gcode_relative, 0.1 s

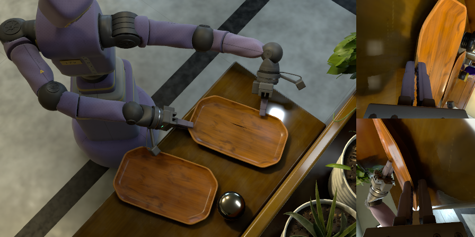R 347 333 20, 12 90 -43, -7 -42 -90, 7. L 317 565 19, 76 -15 -63, 57 -29 76, 3. Camera 795 289 1161, -38 1 -92, 7 100 -2

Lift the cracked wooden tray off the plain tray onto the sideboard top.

T1 G91 G1 X0.0 Y0.0 Z0.0 A0.0 B0.0 C0.0 S0.0
T2 G91 G1 X0.0 Y0.0 Z0.0 A0.0 B0.0 C0.0 S0.0
